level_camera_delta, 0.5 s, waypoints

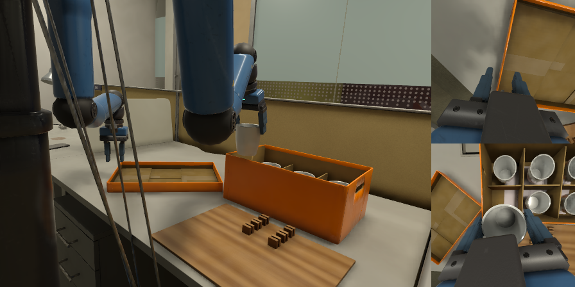R 115 130 860, 20 93 32, 84 0 -54, 81. L -373 299 1016, 0 100 0, 99 0 14, 40. Base. Camera 387, 1 21 98, 100 -5 0

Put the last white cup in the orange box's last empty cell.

R527502531500521500490 L500500500500500501500 B500500500
